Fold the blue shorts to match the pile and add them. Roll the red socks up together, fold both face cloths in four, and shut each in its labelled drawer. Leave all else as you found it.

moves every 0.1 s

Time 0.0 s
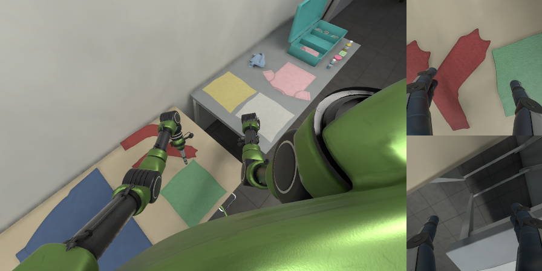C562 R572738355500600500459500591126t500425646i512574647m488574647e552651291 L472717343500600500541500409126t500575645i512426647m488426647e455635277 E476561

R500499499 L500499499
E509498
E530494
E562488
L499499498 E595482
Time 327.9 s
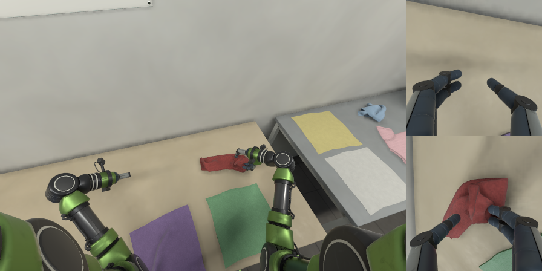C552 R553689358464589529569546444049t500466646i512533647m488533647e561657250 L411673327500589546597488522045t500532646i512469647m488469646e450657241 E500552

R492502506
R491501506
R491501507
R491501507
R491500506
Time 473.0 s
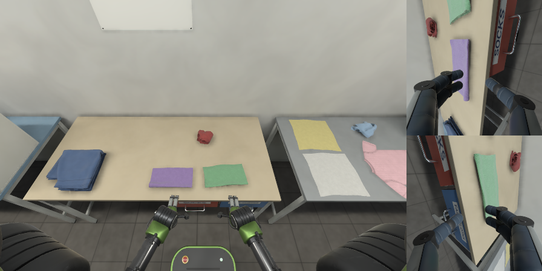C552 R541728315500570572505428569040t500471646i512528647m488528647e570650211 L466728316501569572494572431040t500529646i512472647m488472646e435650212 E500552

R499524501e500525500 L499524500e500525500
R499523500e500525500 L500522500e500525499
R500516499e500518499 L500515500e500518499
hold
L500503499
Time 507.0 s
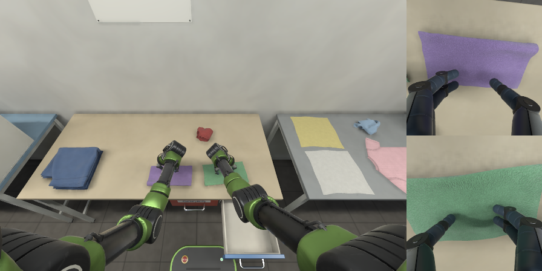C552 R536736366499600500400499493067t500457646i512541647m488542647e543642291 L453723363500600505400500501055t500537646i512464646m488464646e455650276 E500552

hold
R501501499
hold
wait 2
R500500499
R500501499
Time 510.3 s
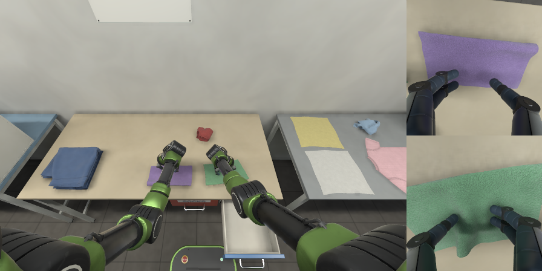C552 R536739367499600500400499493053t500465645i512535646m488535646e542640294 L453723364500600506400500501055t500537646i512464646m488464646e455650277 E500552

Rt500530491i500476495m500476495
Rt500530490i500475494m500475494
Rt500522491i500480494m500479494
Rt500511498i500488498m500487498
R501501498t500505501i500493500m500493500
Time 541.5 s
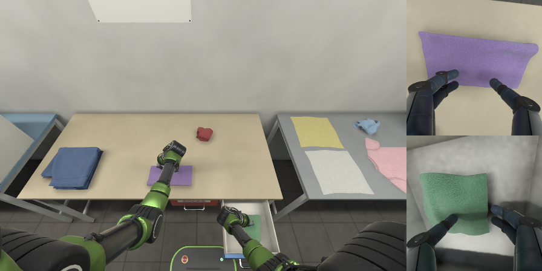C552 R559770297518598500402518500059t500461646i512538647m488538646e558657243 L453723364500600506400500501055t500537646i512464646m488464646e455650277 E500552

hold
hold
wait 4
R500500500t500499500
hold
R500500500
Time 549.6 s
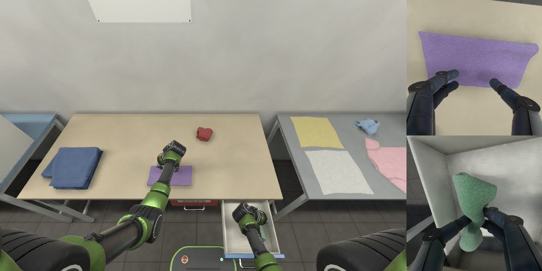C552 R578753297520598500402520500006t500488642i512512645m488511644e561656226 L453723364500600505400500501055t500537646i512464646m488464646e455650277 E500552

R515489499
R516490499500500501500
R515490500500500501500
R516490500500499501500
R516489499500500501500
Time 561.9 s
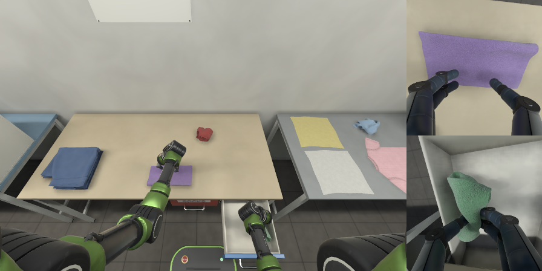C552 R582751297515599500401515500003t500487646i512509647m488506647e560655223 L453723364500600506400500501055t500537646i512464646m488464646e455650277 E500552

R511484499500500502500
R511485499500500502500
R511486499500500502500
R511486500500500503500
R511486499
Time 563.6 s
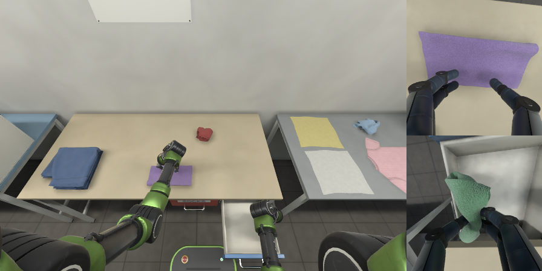C552 R585736298506600505400506500003t500487646i512509647m488506647e555653214 L453723364500600505400500501055t500537646i512464646m488464646e455650277 E500552

R485474500507500504500
R485474500506500504500
R485475500506500504500
R484475501506500505500
R483475501506500506500
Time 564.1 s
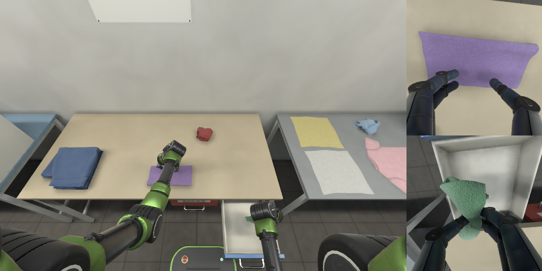C552 R578725298500599514400500501003t500487645i512509647m488506647e557650207 L453723364500600505400500501055t500537646i512464646m488464646e455650277 E500552

R482474502505500506500
R482474502505500506500
R481474503505500507500
R481474503505501507500
R481474503505500507500t500530482
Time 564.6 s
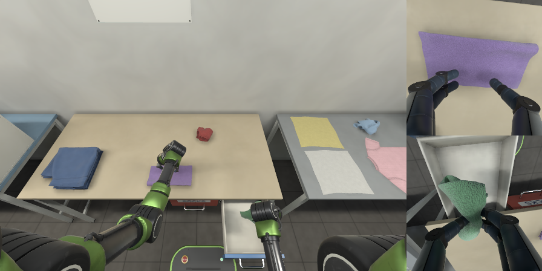C552 R571716300492598521400492501003t500488645i512509647m488507647e559648203 L453723364500600505400500501055t500537646i512464646m488464646e455650278 E500552

R482476502504500506500
R487482501503500504500
R492490500
hold
hold
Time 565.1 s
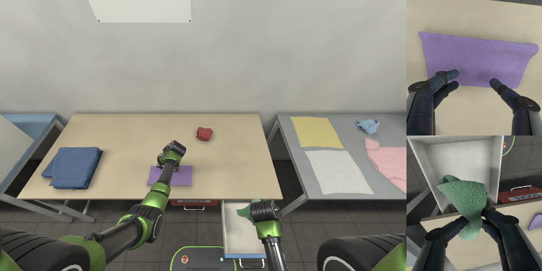C552 R566710301487596524401487500003t500488645i512509647m488507647e561648201 L453723364500600506400500501055t500537646i512464646m488464646e455650278 E500552

hold
hold
hold
hold
hold
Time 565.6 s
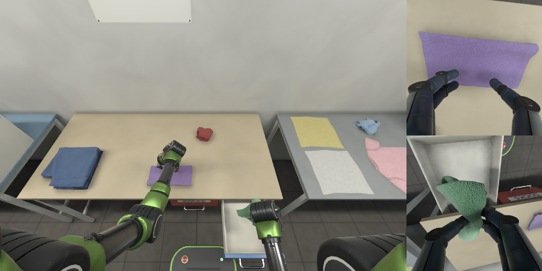C552 R566710301487596524401486500003t500488645i512509647m488507647e561648201 L453723364500600506400500501055t500537646i512464646m488464646e455650278 E500552

hold
hold
hold
hold
hold
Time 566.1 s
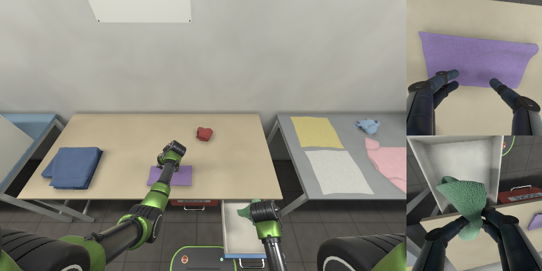C552 R566710301487596524401486500003t500488645i512509647m488507647e560648201 L453723364500600505400500501055t500537646i512464646m488464646e455650278 E500552

hold
hold
hold
hold
hold
hold
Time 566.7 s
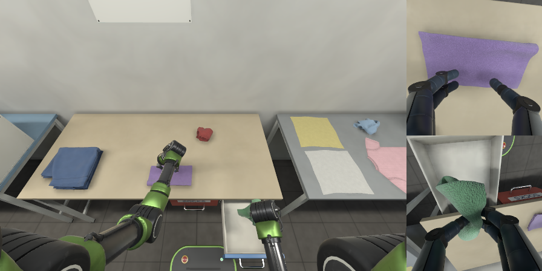C552 R566710301487596524401486500003t500488645i512509647m488507647e560648201 L453723364500600505400500501055t500537646i512464646m488464646e455650278 E500552

hold
R499497500501507502500
R497495500502514504500
R496494500503519505500
R496493500503522506500
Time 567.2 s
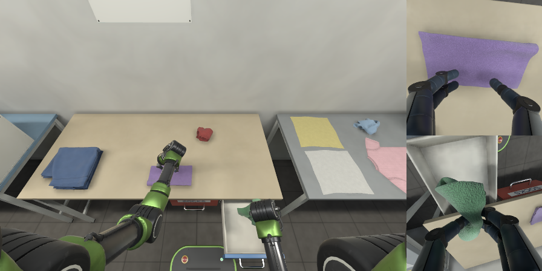C552 R566709301487595527402483511003t500488645i512509647m488507647e561648201 L453723364500600505400500501055t500537646i512464646m488464646e455650278 E500552

R496493500503522506500
R496493500503523506500
R495493500503523505500
R495493499503523505500
R495493499503522506500
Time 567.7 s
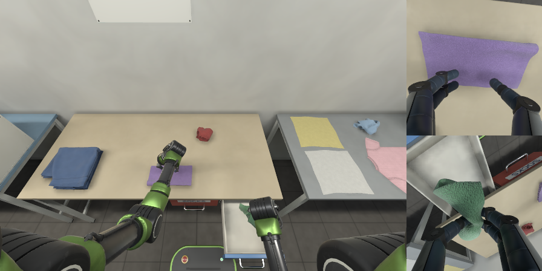C552 R564706301489593535410476537002t500489645i512509647m488507647e562648203 L453723364500600505400500501055t500537646i512464646m488464646e455650278 E500552

R496493500503522506500
R496493500503522506500
R495494500503522506500
R495495502504522507500
R495496504505522509500
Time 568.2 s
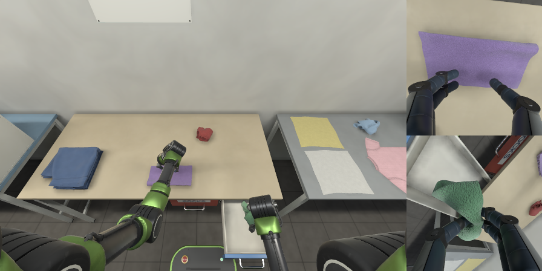C552 R563704302493591542428467561001t500489644i512508646m488507647e563649203 L453723364500600506400500501055t500537646i512464646m488464646e455650278 E500552

R495496505505521510500
R495497506505520511500
R495497506506520511500
R495497506506520511500
R494497506506520511500
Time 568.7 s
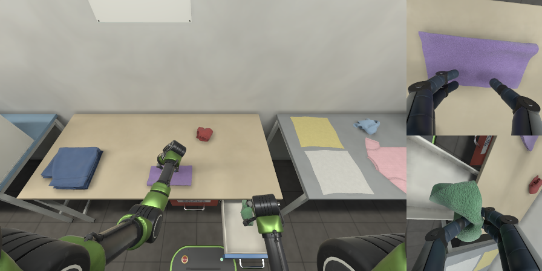C552 R561703305494586550453454575001t500489644i512508646m488507647e561649204 L453723364500600505400500501055t500537646i512464646m488464646e455650278 E500552

R494497506506520511500
R494497506506521512500t500528484
R495497506506521512500
R495497506506521511500
R495497507505519511500
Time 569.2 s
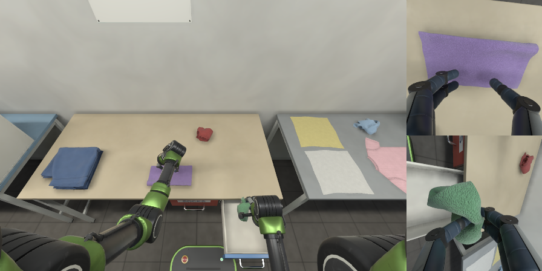C552 R558701308497581559487441580000t500490644i512508646m488507647e559648203 L453723364500600505400500501055t500537646i512464646m488464646e455650278 E500552

R494499515504514508500
R495501524
R495503531502503502500
R495503532
R496502524
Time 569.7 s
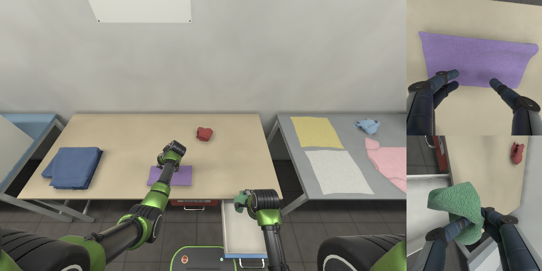C552 R556702317499578562501438578000t500490644i512508646m488507647e559651210 L453723364500600505400500501055t500537646i512464646m488464646e455650278 E500552

R498501513501500500500
R499500504
hold
hold
hold
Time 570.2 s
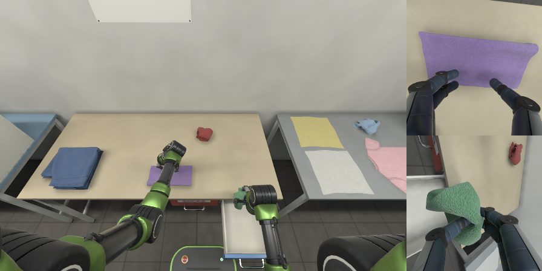C552 R556702321499578563500437578000t500490644i512508646m488507647e559653213 L453723364500600506400500501055t500537646i512464646m488464646e455650277 E500552

hold
R498501510
R497502521501501500500
R496503530
R495504534502500500500
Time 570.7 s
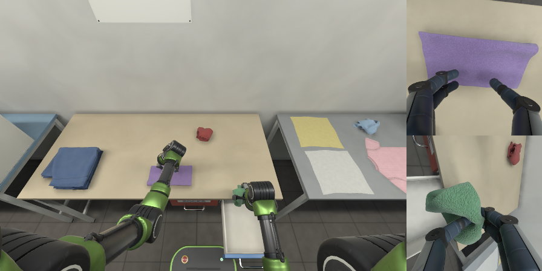C552 R555703326500577563500437577000t500490644i512508646m488507647e560654218 L453723364500600506400500501055t500537646i512464646m488464646e455650278 E500552

R495504535
R495504535
R496505534501500500500
R497506533
R498508533502501500500
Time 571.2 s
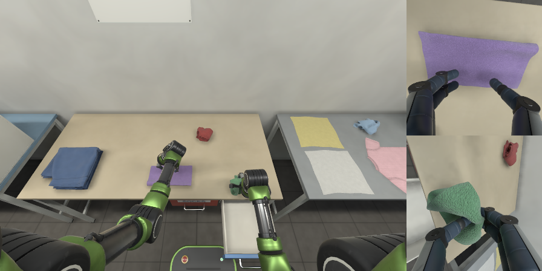C552 R554705340499577564500436577000t500490644i512508646m488507647e559657231 L453723364500600506400500501055t500537646i512464646m488464646e455650277 E500552

R498508533
R498508533
R498508533502500501500
R498508533
R498508533
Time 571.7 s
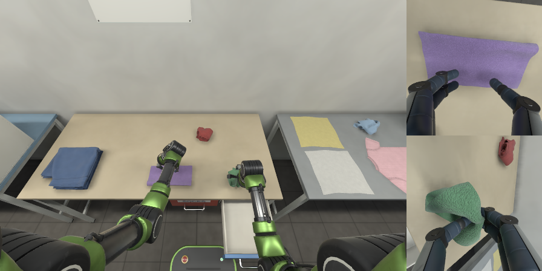C552 R553709354499575566501434575000t500490644i512508646m488507647e558657244 L453723364500600506400500501055t500537646i512464646m488464646e455650277 E500552

R498508533501500500500
R498508533
R498508531502500500500
R498507529
R499506527502500500500
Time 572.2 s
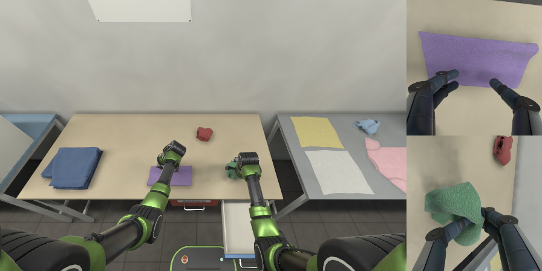C552 R552713367499574567500433574000t500490644i512508646m488507647e558656256 L453723363500600505400500501055t500537646i512464646m488464646e455650277 E500552

R499506527502501500500
R499506527502501500500
R498506527503500500500
R498506527
R498506526502500500500
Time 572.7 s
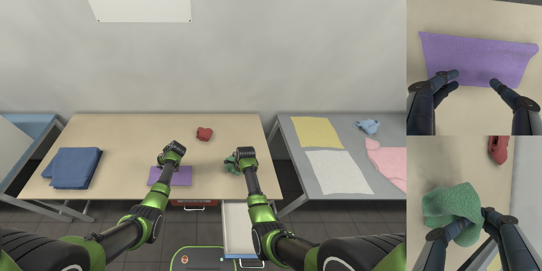C552 R552716378500572569500431572000t500490644i512508646m488507648e557654266 L453723363500600506400500501055t500537646i512464646m488464646e455650277 E500552

R498506527502500500500
R498505525
R499503518502500500500
hold
R500500503
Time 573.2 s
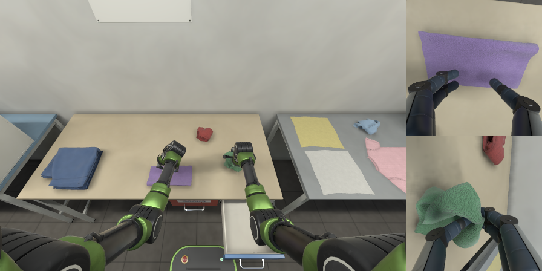C552 R551718387500571571500429571000t500490644i512508646m488507648e556651275 L453723363500600505400500501055t500537646i512464646m488464646e455650276 E500552

hold
hold
hold
R499489503
R498478507501501501500
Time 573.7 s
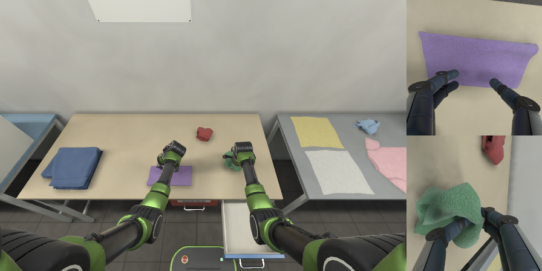C552 R551717388500571571500429571000t500490644i512508646m488507648e556651275 L453723363500600505400500501055t500537646i512464646m488464646e455650277 E500552

R497469510502501500500
R497466511
R498465511502500500500
R498464512503500500500
R498465512504500500500
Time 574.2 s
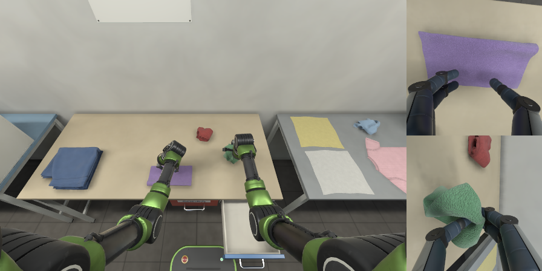C552 R550705392500569573500427569000t500490644i512508646m488507648e556650277 L453723363500600505400500501055t500537646i512464646m488464646e455650277 E500552

R498465512505500500500
R498466512507500500500
R497465513507500500500
R497466513508500500500
R497467512507501500500
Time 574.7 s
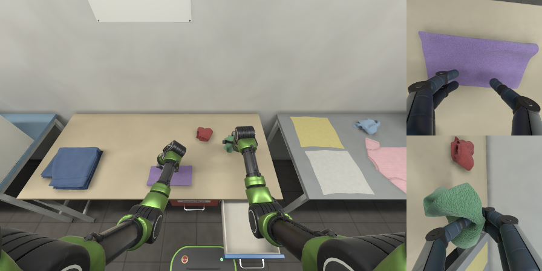C552 R549692397500564577500423564000t500490644i512508646m488507648e556649279 L453723363500600505400500501055t500537646i512464646m488464646e455650277 E500552

R498476508506501500500
hold
hold
hold
hold
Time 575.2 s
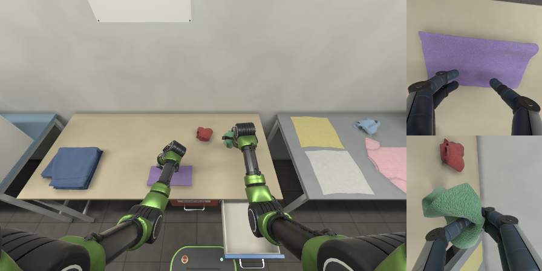C552 R549685400501559581500419559000t500491644i512508646m488507648e555649280 L453723363500600505400500501055t500537646i512464646m488464646e455650277 E500552

hold
hold
hold
R500499498
hold
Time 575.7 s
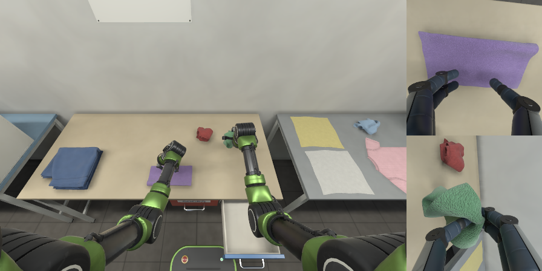C552 R549685400501559581500419559000t500491644i512508646m488507648e555649280 L453723363500600505400500501055t500537646i512464646m488464646e455650277 E500552

hold
hold
hold
hold
hold
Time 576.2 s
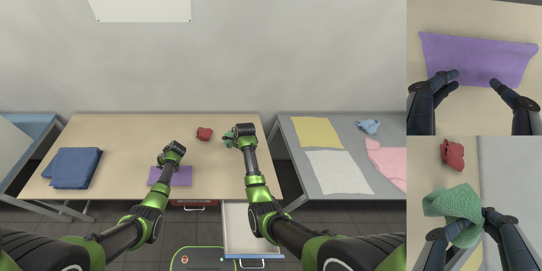C552 R549685400501559581500419559000t500491644i512508646m488507648e555649279 L453723363500600505400500501055t500537646i512464646m488464646e455650277 E500552

hold
hold
hold
hold
R500508495499500500500
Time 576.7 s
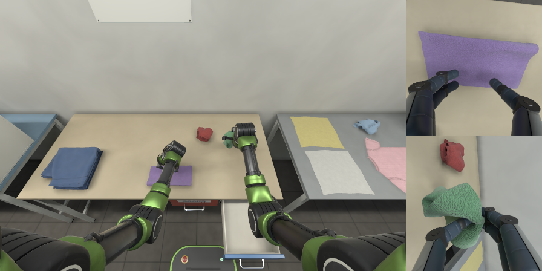C552 R549685400501559581500419559000t500491644i512508646m488507648e555649279 L453723363500600505400500501055t500537646i512464646m488464646e455650277 E500552

R500518491497499500500
R500526487496499500500
R501529485496499500500
R501529485496500500500
R501529485497500500500
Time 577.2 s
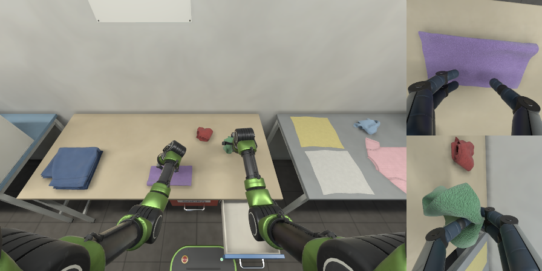C552 R549694396500563578500422563000t500491644i512508646m488507648e556650277 L453723363500600505400500501055t500537646i512464646m488464646e455650277 E500552

R500527483
R500524481499500501500
R500522480
R500521479
R500520480500500500500
